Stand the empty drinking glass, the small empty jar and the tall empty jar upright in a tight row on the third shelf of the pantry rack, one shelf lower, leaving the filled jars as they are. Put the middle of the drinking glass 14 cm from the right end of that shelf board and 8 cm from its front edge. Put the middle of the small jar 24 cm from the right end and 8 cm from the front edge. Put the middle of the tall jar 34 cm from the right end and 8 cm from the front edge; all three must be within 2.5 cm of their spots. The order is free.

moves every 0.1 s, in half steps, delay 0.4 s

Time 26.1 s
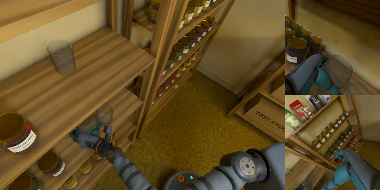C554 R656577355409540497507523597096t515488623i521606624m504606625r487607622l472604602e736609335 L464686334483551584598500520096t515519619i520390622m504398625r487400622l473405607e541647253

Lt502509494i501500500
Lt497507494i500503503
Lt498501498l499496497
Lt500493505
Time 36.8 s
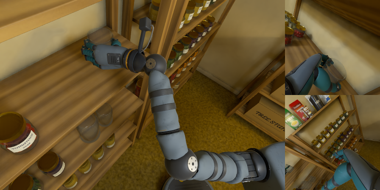C554 R656577355409541497507523597096t515488623i521606624m504606625r487607622l472604602e736609335 L482595367469536588594500533068t515494625i521412626m504410625r488412621l472413609e540610278

L602524489502512499500e501508480
L599536491503512501500
L592550495500512500500
L581566500499510498500
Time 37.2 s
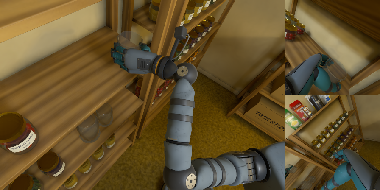C554 R656577355409541497507523597096t515488623i521606624m504606625r487607622l472604602e736609335 L508595365478534591597500523068t515494625i521412626m504411625r488412621l472413609e539615270

L570580502499508498500
L555590505496506498500e492524513
L541596509492502498500e493514514
L525600510490496499500e492512524
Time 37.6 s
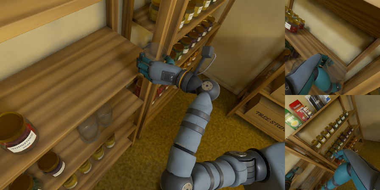C554 R656577355409541497507523597096t515488623i521606624m504606625r487607622l472604602e736609335 L528606365485533593599500516068t515494625i521412626m504411625r488412621l472413609e538621269

L510602512487492499500e488518534
L489600517489490498500
L473596520493488497500
L455588522500484500500
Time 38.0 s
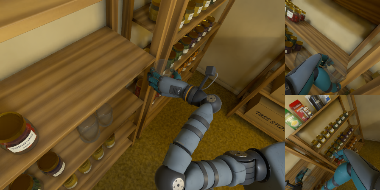C554 R656577355409541497507523597096t515488623i521606624m504606625r487607622l472604602e736609335 L537627367486538592599500515068t515494625i521412626m504411625r488412621l472413609e535626272

L443582523506482501500
L439578520508480502500
L437576517509478503500
L436578515509474503500
